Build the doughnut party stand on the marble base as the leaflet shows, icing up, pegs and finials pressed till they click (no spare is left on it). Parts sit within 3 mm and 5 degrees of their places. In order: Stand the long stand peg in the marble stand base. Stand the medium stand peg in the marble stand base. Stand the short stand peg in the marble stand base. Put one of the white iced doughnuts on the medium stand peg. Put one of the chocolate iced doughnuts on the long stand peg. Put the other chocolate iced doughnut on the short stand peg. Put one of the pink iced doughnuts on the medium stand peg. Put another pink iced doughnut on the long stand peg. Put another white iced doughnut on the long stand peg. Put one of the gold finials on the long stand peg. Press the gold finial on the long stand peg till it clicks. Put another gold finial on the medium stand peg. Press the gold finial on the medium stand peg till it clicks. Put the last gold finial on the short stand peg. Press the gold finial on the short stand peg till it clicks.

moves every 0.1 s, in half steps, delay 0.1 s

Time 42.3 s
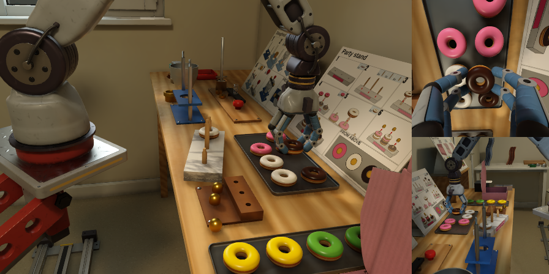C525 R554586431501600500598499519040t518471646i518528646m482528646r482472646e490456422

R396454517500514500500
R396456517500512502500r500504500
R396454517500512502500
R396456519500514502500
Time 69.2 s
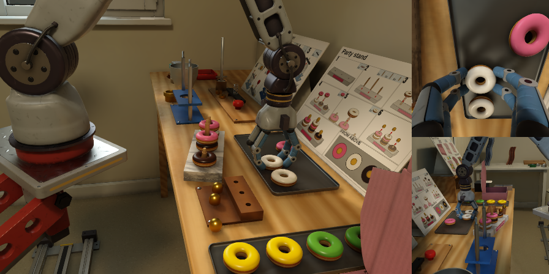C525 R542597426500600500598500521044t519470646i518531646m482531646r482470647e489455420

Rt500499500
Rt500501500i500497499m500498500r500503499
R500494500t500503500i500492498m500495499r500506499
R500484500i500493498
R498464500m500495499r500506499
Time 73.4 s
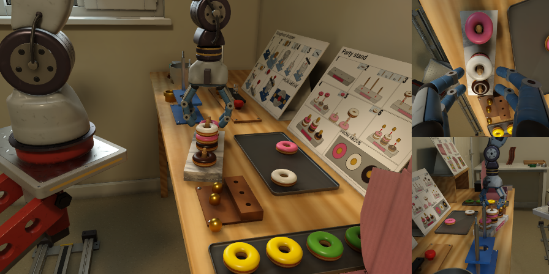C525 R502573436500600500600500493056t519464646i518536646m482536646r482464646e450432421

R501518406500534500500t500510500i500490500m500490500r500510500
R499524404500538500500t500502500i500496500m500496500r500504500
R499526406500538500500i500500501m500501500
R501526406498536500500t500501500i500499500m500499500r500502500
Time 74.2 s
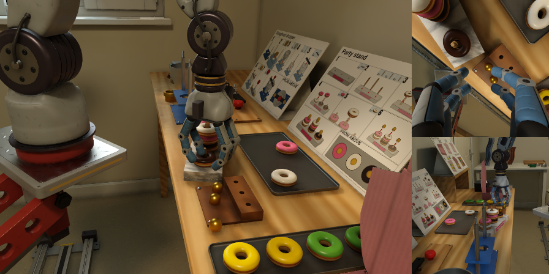C525 R502581396500600501584500446037t519472646i518526646m482527646r482474646e457434405

R501524430498536500500t500503500i500497500m500496500r500503500
R501524448500536500500t500501500i500499500m500499500r500501500
R500516472500526500500i500497499m500498500r500503499
Rt500503500i500494499m500495499r500506499
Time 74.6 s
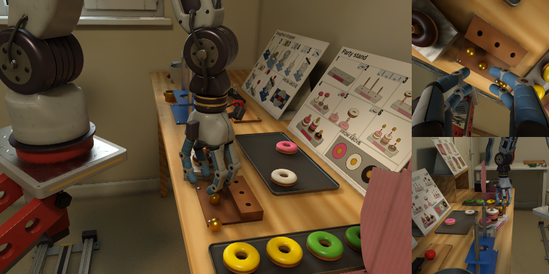C525 R502586383500600501567501426034t519474646i518525646m482525646r482476646e462438397

R500500500498502500500t500501500i500501500m500500501r500499500
R500500500m500501501
Rr500496501
hold
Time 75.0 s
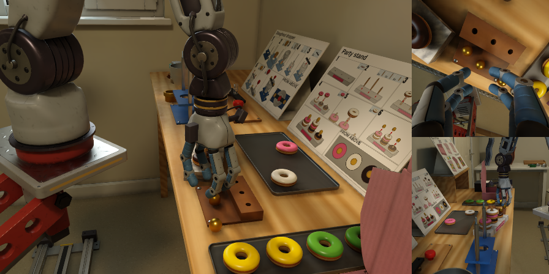C525 R502586383500600500565500424033t519475646i518524646m482524647r482476646e463438396

R500512500
R500530500
R500542500
R500540500498500500500m500499500r500501500
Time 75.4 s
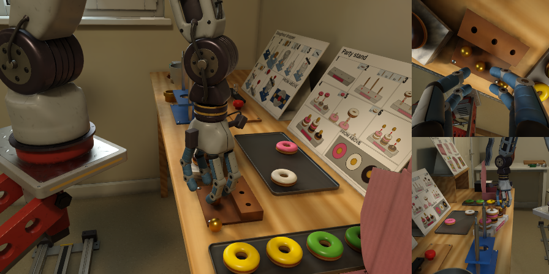C525 R502590383500600500565500424034t519475646i518525646m482525647r482475647e466440395

R500532500t500503500i500497500m500495500r500504500
R500524502t500504500i500496500r500505500
R500514500i500496500m500494500r500505500
Rt500504501i500496501m500494500r500505500
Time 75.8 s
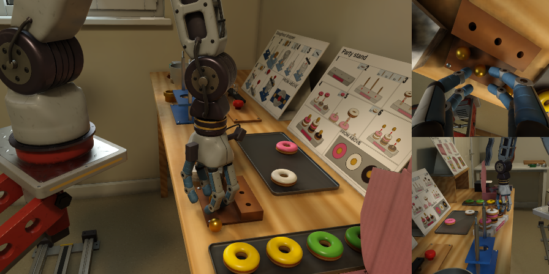C525 R502596383500600500565500424028t519478646i518522646m482521647r482479647e472444393

Rt500504501i500496501m500496500r500505500
Rt500504500i500495500
Rt500505498i500492497m500492497r500507498
Rt500512495i500481492m500481492r500517493
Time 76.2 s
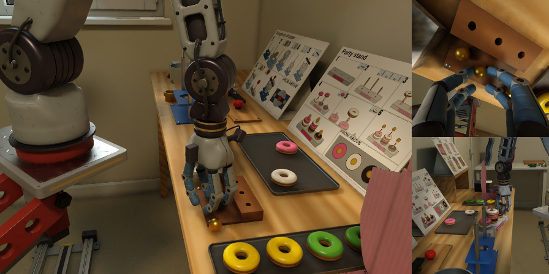C525 R502597383500600500565500424021t519482647i518519647m482516647r482484647e473444393

Rt500516493i500476489m500477489r500522490
R500496500t500515494i500479491m500484493r500516493
R500488500t500514495i500481493m500490496r500510496
R500470502t500512496i500483494m500493497r500508497
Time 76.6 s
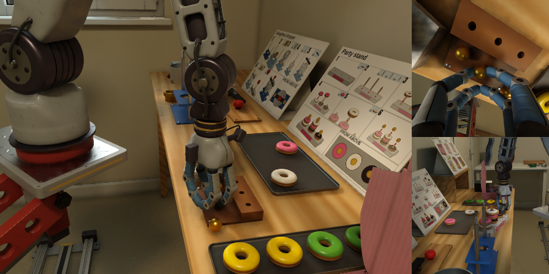C525 R502596383500600500565500424018t519483646i518517646m482505642r482494643e473444393

R500452504t500511496i500485495m500494498r500506498
R500434518500490500500t500509497i500487496m500497499r500504499
R498422538500476500500t500506498i500490497m500499500r500501500
R497424564500466500500t500504499i500493498m500502501r500498501
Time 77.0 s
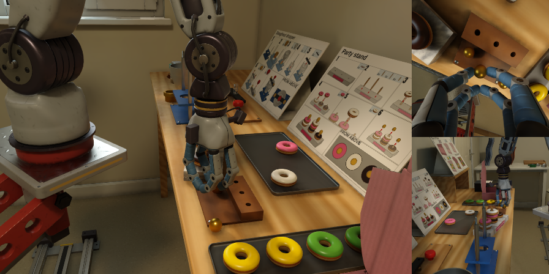C525 R502586385500600499569499427018t519483646i518518646m482505643r482493644e464439397

R497438582500462502500t500503499i500494498m500503501r500497501
R499452594502462502500t500503499i500496499m500504502r500496501
R499458598502464500500t500503499i500497499m500504502r500496501
R499462600502464500500t500502499m500504501
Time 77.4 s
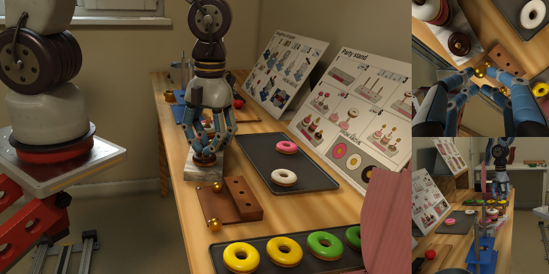C525 R502573402500600499585500448020t519482647i518518647m482509645r482490645e451432407

R499464600502462500500i500497499
R499466600502462500500t500503499i500496499m500501500
R499468596502464500500t500506498i500492498m500496499r500503499
R499478582502464502500t500509497i500487496m500491497r500508497
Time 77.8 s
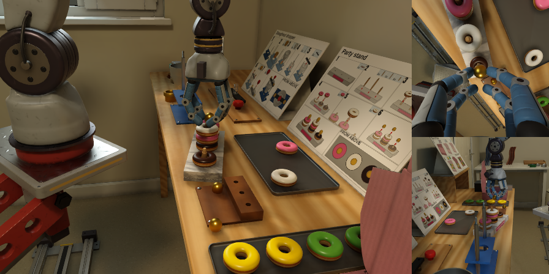C525 R501566422501600499596499472020t519482647i518518647m482511645r482488645e442429414

R499488562502464502500t500509497r500509497
R500496538502474500500i500489496m500495498r500505498
R500498516500488500500t500506498i500492497m500499500r500500501
Rt500505499i500494498m500502501r500498501
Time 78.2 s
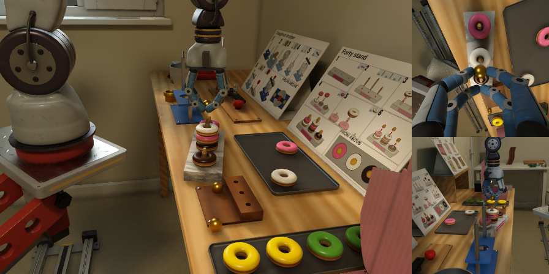C525 R501563433500600500600500492019t519483646i518518647m482506644r482493644e440429418

Rt500504499i500495498m500503501r500497501
R500500500502500500500t500503499i500496499m500504501r500496501
R502512504t500502499i500496499m500504501r500496501
R504526508i500497499
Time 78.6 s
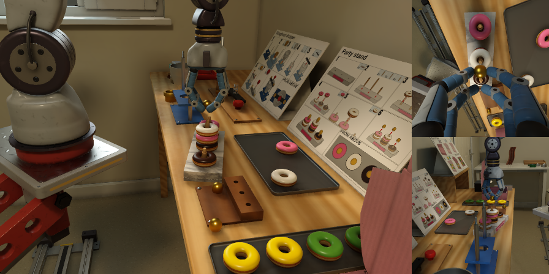C525 R501563434500600500600500493020t519483647i518518647m482509645r482489645e441429418

R504534510m500502501r500498501
R500534504t500504499i500495499m500500501r500501500
R500530502t500505498i500492498m500497499r500503499
R500526500
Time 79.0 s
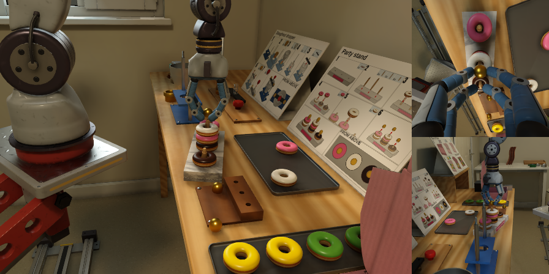C525 R501570435500600500600500493020t519483647i518519647m482511646r482488646e446431420

R500516500t500504499i500494498m500499499r500501499
Rt500503499i500495498m500501500r500499500
Ri500496499
Rr500498501
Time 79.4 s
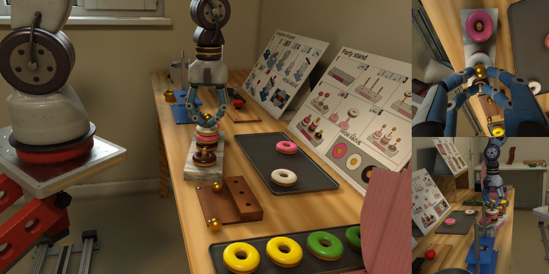C525 R502573435500600500600500493020t519482647i518518647m482509645r482489645e450432421

Rt500505499i500494498m500499500r500501500
R500502500i500493498
R500506500t500504499i500494498
R500506500t500502499i500497499r500500499
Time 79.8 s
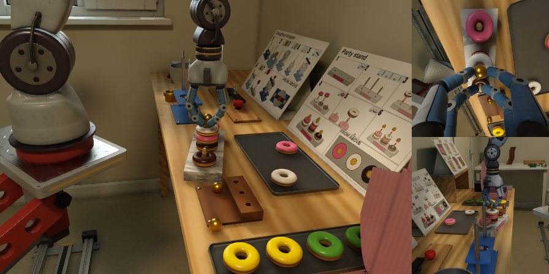C525 R502573435500600500600500493020t519483647i518518647m482509645r482489645e450432421

R500504500t500499500i500501500m500501500r500499500
Rm500502500r500498501
Rt500499500i500501500r500497501
Rt500499499i500501500m500503500
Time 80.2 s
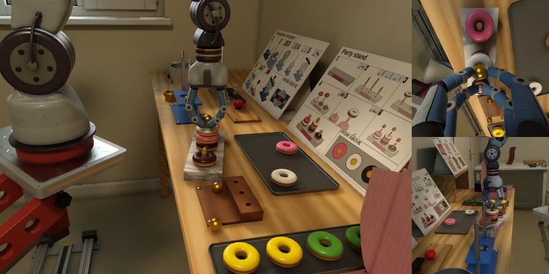C525 R501574435500600500600500493022t519481647i518520647m482510645r482488645e450432421

Rt500498500i500502500m500503500r500497500
Rt500497500i500503500m500503500r500497500
Rt500498500i500501500m500506501r500495500
Rt499500500m500507501r500495501
Rt500501500i500499500m500506501r500496501
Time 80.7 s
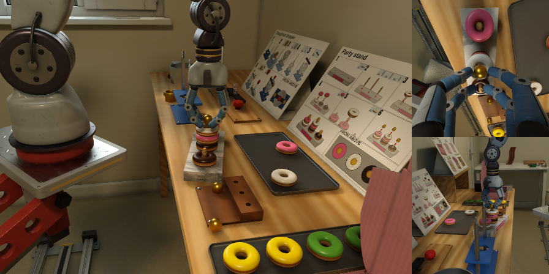C525 R501574435500600500600500493027t519479647i518522647m482514645r482485645e451432421

R500492500m500504501r500497501
R500482500i500498500m500501501r500500501
R500482498t500504500i500495500m500497501r500504500
R500490498t500505500i500494500m500495500r500505500
